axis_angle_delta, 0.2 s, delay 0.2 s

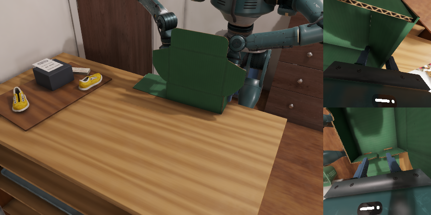R 466 -123 85, 1 18 -98, 100 4 2, 52. L 478 99 43, 36 -1 -93, -4 100 -2, 42. Base. Camera 1384 319 653, -71 -38 -59, -48 88 1

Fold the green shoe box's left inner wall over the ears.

right position: 0.0 -0.2 -1.4; rotation: -0.79 -0.57 -0.23 0.8; gripper: 5.1
left position: 0.0 1.1 -1.8; rotation: 0.85 0.37 0.36 0.9; gripper: 1.6
base: 0.0 0.0 0.0
